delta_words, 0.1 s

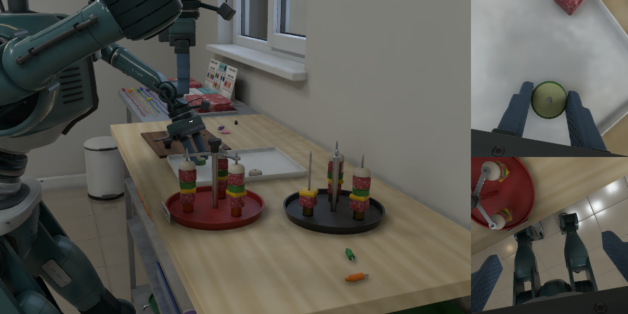R -98 166 1013, 0 100 0, 7 0 -100, 110. L -102 458 1451, 39 89 -24, -53 0 -85, 36. Base. Camera 499, 0 30 95, 100 0 0

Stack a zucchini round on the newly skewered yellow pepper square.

L right 14 up 30 near 15 close 3 B500500500
